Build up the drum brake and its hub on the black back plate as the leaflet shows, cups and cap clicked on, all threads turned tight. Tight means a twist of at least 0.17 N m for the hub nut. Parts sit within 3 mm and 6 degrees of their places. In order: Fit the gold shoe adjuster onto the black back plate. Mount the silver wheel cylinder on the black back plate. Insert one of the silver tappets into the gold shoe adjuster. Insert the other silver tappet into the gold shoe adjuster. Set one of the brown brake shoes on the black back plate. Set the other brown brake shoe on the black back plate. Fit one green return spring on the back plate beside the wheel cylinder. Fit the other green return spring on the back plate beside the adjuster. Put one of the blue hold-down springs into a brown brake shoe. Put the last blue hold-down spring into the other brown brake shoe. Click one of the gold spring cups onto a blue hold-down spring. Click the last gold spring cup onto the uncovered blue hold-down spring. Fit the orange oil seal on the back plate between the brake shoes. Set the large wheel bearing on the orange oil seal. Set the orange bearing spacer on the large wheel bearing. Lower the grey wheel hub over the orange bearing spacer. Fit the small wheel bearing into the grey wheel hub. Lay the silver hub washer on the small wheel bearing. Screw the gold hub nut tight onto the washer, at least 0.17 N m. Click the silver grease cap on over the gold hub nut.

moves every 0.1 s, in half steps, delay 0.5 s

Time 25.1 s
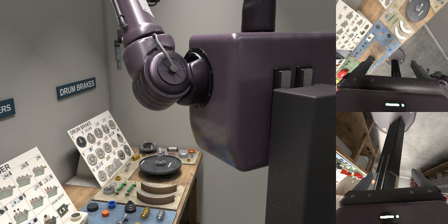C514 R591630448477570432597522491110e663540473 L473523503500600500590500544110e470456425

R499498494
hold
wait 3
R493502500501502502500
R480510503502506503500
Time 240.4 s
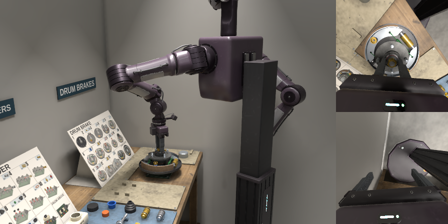C514 R612697625501600501503501400110e646566591 L488633595501600500552500415034e453535537

L502498499500422500500
L502498499500454500500
hold
hold
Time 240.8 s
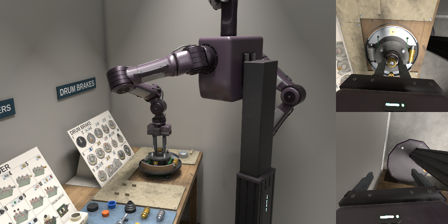C514 R612697625501600501503501400110e646566591 L487633595500600500599500489034e453537535

L503500501500500500479
hold
hold
hold
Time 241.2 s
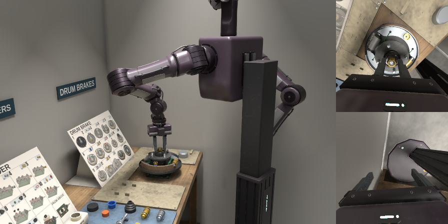C514 R612697625501600501503501400110e646566591 L487633595500600501596500527034e454539534

hold
hold
hold
hold
L504498500500534500500e496490505
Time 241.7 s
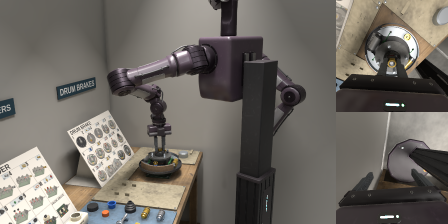C514 R612697625501600501503501400110e646566591 L487633595500600500596500527024e454539535

L504498500500570500500
L503498498500592500500
L503498498500602500500
L503498498500606500500
L503498498500608500500e495488508
L503498498500608500500
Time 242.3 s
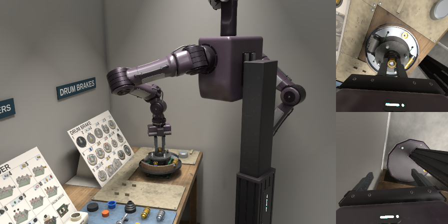C514 R612697625501600501503501400110e646566591 L487633595500600500600500501023e453537535

L502498499500608500500
L502496499500608500500e496486509
L502496499500606500500
L502496499500606500500
